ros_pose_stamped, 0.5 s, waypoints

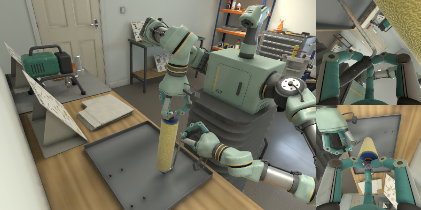R 482 26 299, 2 -3 -100, 82 -58 3, 14, tips 0 -16 132, 13 7 132, -12 6 131. L 374 14 170, 0 -99 -12, 97 -3 25, 21, tips 0 16 128, 22 -9 132, -16 -4 130. Base. Camera 874 413 654, -57 -65 -50, -78 63 6
right_pose: {position: {x: 0.4820, y: 0.0262, z: 0.2993}, orientation: {x: 0.888, y: 0.460, z: 0.002, w: 0.017}}
right_gripper: {position: 0.0135}
right_thumb: {thumb_x: 0.0000, thumb_y: -0.0158, thumb_z: 0.1318}
right_index: {index_x: 0.0132, index_y: 0.0075, index_z: 0.1322}
right_middle: {middle_x: -0.0117, middle_y: 0.0064, middle_z: 0.1314}
left_pose: {position: {x: 0.3741, y: 0.0139, z: 0.1698}, orientation: {x: 0.591, y: 0.459, z: -0.406, w: 0.524}}
left_gripper: {position: 0.0214}
left_thumb: {thumb_x: 0.0000, thumb_y: 0.0159, thumb_z: 0.1275}
left_index: {index_x: 0.0221, index_y: -0.0095, index_z: 0.1320}
left_middle: {middle_x: -0.0157, middle_y: -0.0036, middle_z: 0.1301}
base: {forward: 0.0000, left: 0.0000, turn_left: 0.000}

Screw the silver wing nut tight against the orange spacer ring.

right_pose: {position: {x: 0.4816, y: 0.0255, z: 0.2994}, orientation: {x: 0.990, y: -0.138, z: 0.012, w: 0.012}}
right_gripper: {position: 0.0004}
right_thumb: {thumb_x: 0.0000, thumb_y: -0.0130, thumb_z: 0.1310}
right_index: {index_x: 0.0076, index_y: 0.0047, index_z: 0.1295}
right_middle: {middle_x: -0.0082, middle_y: 0.0047, middle_z: 0.1299}
left_pose: {position: {x: 0.3738, y: 0.0138, z: 0.1701}, orientation: {x: 0.593, y: 0.459, z: -0.405, w: 0.524}}
left_gripper: {position: 0.0064}
left_thumb: {thumb_x: 0.0000, thumb_y: 0.0107, thumb_z: 0.1237}
left_index: {index_x: 0.0015, index_y: 0.0015, index_z: 0.1178}
left_middle: {middle_x: 0.0013, middle_y: -0.0045, middle_z: 0.1201}
base: {forward: 0.0001, left: 0.0001, turn_left: 0.000}
